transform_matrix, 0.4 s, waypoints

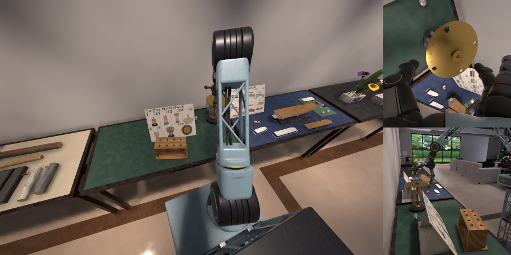R 795 -376 313, 33 -26 -91, 72 -56 42, 134, tips 0 -80 176, 30 122 159, 0 77 178, -30 119 162. Base. Head -22 48. Camera 13 173 964, 62 -25 -74, -38 -93 0
matrix: 0.613 0.718 0.328 0.795 0.790 -0.556 -0.260 -0.376 -0.004 0.419 -0.908 0.313; gripper: 0.134; thumb: 0.000 -0.080 0.176; index: 0.030 0.122 0.159; middle: 0.000 0.077 0.178; ring: -0.030 0.119 0.162
base: 0.000 0.000 0.000
head: -0.385 0.837

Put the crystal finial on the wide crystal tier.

matrix: 0.614 0.719 0.325 0.795 0.790 -0.557 -0.259 -0.375 -0.005 0.416 -0.910 0.317; thumb: 0.000 -0.080 0.175; index: 0.030 0.125 0.157; middle: 0.000 0.078 0.178; ring: -0.030 0.123 0.159
